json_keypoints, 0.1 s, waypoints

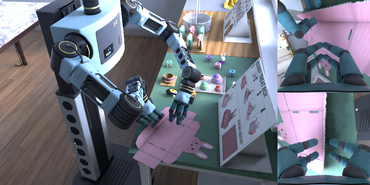R 297 -34 766, 36 -7 -93, -91 18 -37, 23, tips 19 -19 109, 19 20 109, -19 20 109, -19 -20 109. L 391 8 794, -13 -69 -71, 15 69 -70, 0, tips 19 4 129, 19 -9 131, -19 -7 131, -19 6 129. Base. Camera 647 -873 1648, -35 72 -60, 92 39 -7
{"right": {"points": [253.7, -25.5, 877.9, 316.8, -38.3, 774.3, 277.5, -30.7, 758.4], "thumb": [18.6, -19.3, 109.1], "index": [18.6, 19.9, 108.6], "middle": [-18.6, 19.9, 109.4], "ring": [-18.6, -19.7, 108.9]}, "left": {"points": [406.9, 90.9, 878.9, 392.6, 14.7, 786.7, 389.7, 0.9, 800.8], "thumb": [18.8, 4.4, 129.3], "index": [18.6, -8.8, 130.8], "middle": [-18.6, -7.1, 131.3], "ring": [-18.6, 5.8, 129.3]}, "base": [0.0, 0.0, 0.000]}

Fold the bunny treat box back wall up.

{"right": {"points": [248.9, -26.7, 899.3, 312.1, -39.5, 795.8, 272.8, -31.8, 779.8], "index": [18.6, 20.2, 108.6], "middle": [-18.6, 20.3, 109.1], "ring": [-18.6, -19.6, 109.0]}, "left": {"points": [408.0, 91.0, 878.5, 392.6, 14.8, 786.6, 389.6, 0.8, 800.9], "thumb": [18.8, 3.5, 128.8], "index": [18.6, -5.6, 129.4], "middle": [-18.6, -3.9, 129.3], "ring": [-18.6, 3.9, 128.7]}, "base": [0.4, 0.2, -0.001]}
